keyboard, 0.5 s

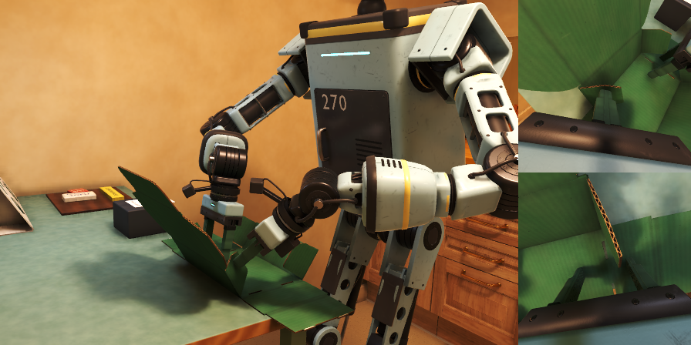R -96 389 1049, -15 98 -11, -57 0 82, 74. L -27 334 852, -65 71 28, 42 2 91, 0. Base. Camera 1205, 0 19 98, 100 -2 0

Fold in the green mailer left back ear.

R> x1 L> a36 f18 w14 k10 e4 j1
